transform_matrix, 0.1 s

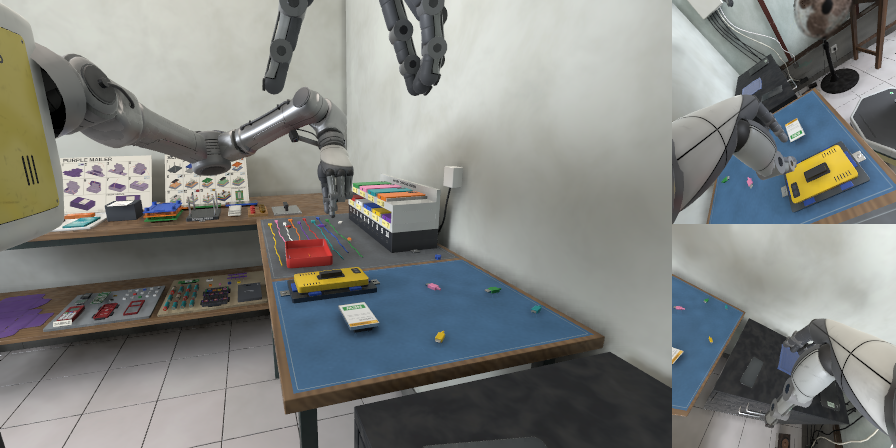R 514 -68 409, 0 0 -100, 100 0 0, 104, tips 9 -10 133, 25 112 135, 7 113 135, -11 113 131. L 506 387 197, -6 -5 -100, -24 97 -3, 15, tips 15 -28 134, 16 -72 135, 7 -47 81, -10 -43 71. Base. Camera 491 -381 364, 4 97 -25, 100 -4 -2
right matrix: 0.000 1.000 -0.002 0.514 1.000 0.000 -0.002 -0.068 -0.002 -0.002 -1.000 0.409; gripper: 0.104; thumb: 0.009 -0.010 0.133; index: 0.025 0.112 0.135; middle: 0.007 0.113 0.135; ring: -0.011 0.113 0.131
left matrix: -0.968 -0.245 -0.064 0.506 -0.242 0.969 -0.051 0.387 0.074 -0.034 -0.997 0.197; gripper: 0.015; thumb: 0.015 -0.028 0.134; index: 0.016 -0.072 0.135; middle: 0.007 -0.047 0.081; ring: -0.010 -0.043 0.071
base: 0.000 0.000 0.000

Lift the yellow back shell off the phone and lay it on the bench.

right matrix: 0.000 1.000 -0.001 0.514 1.000 0.000 -0.002 -0.068 -0.002 -0.001 -1.000 0.409
left matrix: -0.967 -0.247 -0.059 0.506 -0.244 0.969 -0.048 0.388 0.069 -0.032 -0.997 0.158; middle: 0.006 -0.047 0.081; ring: -0.011 -0.043 0.072
